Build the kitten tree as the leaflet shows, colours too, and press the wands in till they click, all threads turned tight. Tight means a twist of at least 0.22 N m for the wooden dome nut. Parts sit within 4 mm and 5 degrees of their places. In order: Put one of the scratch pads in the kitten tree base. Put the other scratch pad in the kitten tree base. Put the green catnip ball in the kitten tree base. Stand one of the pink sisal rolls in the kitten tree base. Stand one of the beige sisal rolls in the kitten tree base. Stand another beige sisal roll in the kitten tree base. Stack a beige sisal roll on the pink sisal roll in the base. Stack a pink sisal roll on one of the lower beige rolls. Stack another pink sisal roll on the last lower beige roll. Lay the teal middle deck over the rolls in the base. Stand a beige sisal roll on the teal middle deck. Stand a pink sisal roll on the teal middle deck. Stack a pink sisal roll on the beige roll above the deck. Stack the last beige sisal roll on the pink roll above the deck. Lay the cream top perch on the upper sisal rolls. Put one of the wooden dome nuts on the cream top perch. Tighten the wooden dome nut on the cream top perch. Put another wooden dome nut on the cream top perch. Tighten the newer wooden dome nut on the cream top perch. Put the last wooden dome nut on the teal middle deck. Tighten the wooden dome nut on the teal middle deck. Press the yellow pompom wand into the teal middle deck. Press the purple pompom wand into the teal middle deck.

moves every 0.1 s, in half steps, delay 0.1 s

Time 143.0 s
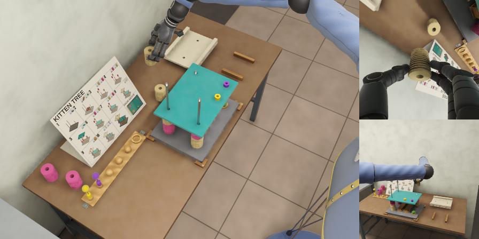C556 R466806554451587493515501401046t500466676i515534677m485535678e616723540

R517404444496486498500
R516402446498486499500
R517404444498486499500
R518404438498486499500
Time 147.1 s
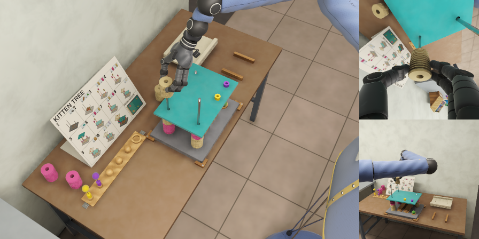C556 R486783489457587474548498412046t500466676i515534677m485535678e625710544

R502586496
R502570496
R502552496t500521494i500483496m500482495
R502534496t500507499i500494499m500494499
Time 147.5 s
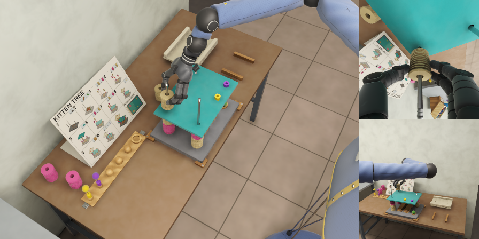C556 R486805489457587474548497412046t500466676i515534677m485535678e626719544

R502522496t500499500i500501500m500501500
R501510498t500498500i500502500m500502500
Rt500498500i500503500m500503500
Rt500497500i500504500m500504500
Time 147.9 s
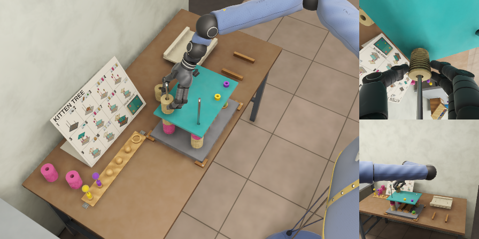C556 R486811489457587474548498412050t500464676i515536678m485537678e626721543

Rt500492500i500508500m500508500
Rm500506500
Rt500494500
Ri500502500m500501500
